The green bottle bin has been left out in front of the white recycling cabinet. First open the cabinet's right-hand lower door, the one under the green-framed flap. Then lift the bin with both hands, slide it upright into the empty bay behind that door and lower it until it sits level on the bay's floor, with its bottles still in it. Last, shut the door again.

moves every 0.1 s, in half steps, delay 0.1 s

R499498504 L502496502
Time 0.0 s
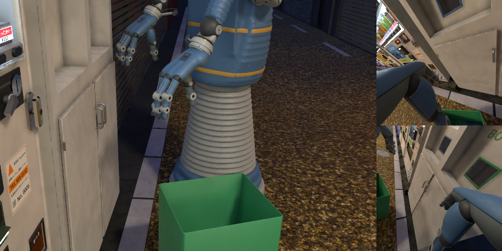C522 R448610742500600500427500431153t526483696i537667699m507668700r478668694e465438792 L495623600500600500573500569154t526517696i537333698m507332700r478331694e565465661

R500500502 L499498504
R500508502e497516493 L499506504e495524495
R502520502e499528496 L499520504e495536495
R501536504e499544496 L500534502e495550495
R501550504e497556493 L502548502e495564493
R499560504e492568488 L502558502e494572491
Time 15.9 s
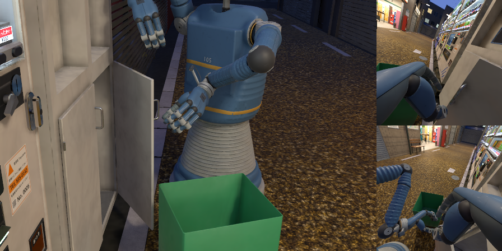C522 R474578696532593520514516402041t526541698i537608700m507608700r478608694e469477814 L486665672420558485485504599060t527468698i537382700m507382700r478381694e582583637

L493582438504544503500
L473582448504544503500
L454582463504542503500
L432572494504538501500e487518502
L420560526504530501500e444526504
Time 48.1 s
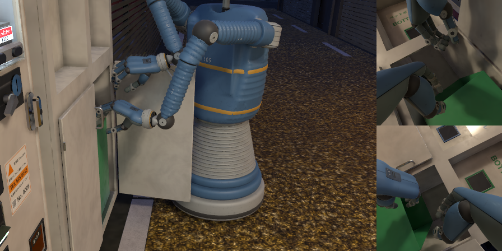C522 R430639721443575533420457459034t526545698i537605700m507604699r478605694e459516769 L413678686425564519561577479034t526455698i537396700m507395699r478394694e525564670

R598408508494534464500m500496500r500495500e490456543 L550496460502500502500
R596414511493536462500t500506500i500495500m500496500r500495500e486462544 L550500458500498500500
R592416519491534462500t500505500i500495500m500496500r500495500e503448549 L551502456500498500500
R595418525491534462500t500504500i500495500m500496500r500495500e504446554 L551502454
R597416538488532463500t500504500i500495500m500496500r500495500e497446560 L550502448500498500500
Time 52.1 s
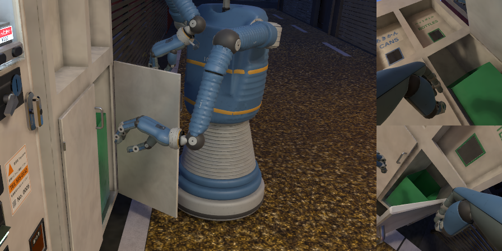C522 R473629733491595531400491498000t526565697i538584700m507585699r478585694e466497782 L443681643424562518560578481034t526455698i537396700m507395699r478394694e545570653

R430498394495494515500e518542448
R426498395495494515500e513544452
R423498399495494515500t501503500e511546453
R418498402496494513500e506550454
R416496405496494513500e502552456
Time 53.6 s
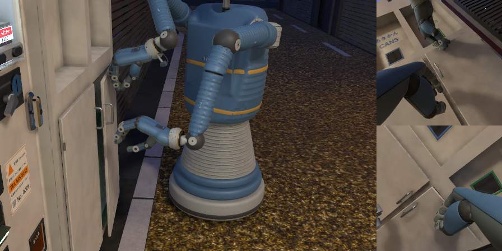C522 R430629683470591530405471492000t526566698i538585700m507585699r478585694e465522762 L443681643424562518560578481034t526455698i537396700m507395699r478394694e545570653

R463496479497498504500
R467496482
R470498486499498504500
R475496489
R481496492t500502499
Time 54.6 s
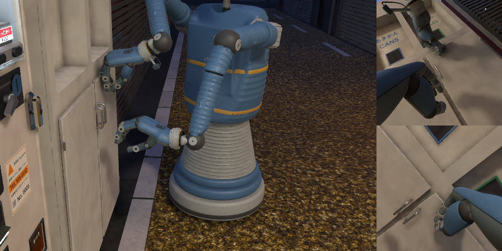C522 R421629677466590528406467491000t526565697i538585700m507580697r478585694e466526760 L443681643424562518560578481034t526455698i537396700m507395699r478394694e545570653

R499496504t501500500i500501500m500508502r500502500
R511494504t500488501i500512502m500509501r500513501e492512497
R533490506t501479501i500519501m499529504r500518500e501508496
R557486508t500474500i499522500m500525502r500524500e513502494 L502496502
R581484511i499518499m500522502e528498489
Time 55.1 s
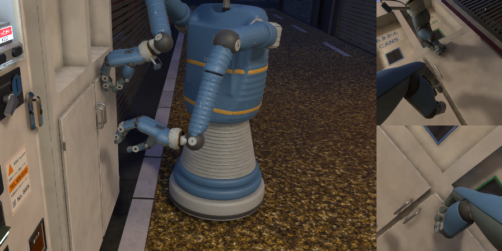C522 R423629677466590528406467491010t526555698i538595701m507588698r478596694e466526760 L442681643424562519560578481034t526455698i537396700m507395699r478394694e545570653

R602484510m500518500r500510500e539496485
R610488508m500508500e546502480
R604492507m500503500e547506478
R588494506m500498500e540512479 L500498502
R568496506e530514481
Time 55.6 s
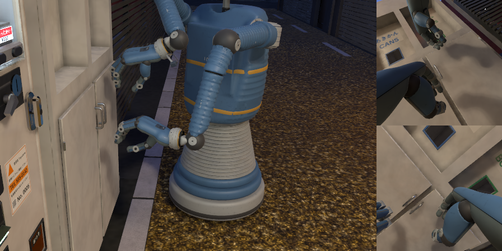C522 R441626678466590527406468491051t526537698i537613700m507615699r478613694e473523759 L443681643424562519560578481034t526455698i537396700m507395699r478394694e545570652

R546496506
R526498505 L499496504
hold
hold
hold
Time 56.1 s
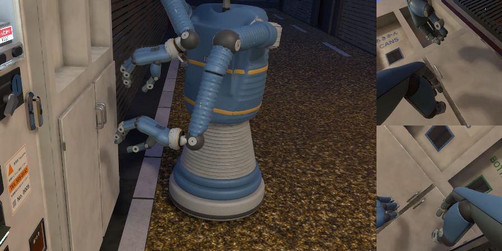C522 R450626679467590528406468491050t526537698i537613700m507613699r478613694e478523757 L442681643424562519560578481034t526455698i537396700m507395699r478394694e545570653

hold
hold
hold
hold
hold
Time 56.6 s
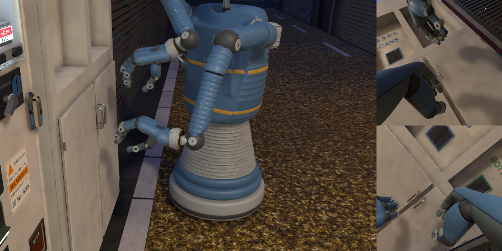C522 R450626679467590528406468491050t526537698i537613700m507613699r478613694e478523757 L443681643424562518560578481034t526455698i537396700m507395699r478394694e545570653

hold
hold
hold
hold
hold
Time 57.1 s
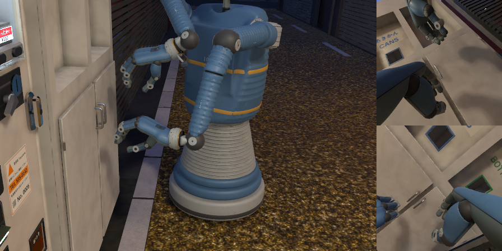C522 R450626679467590528406468491050t526537698i537613700m507613699r478613694e478523757 L443681643424562518560578481034t526455698i537396700m507395699r478394694e545570653

done
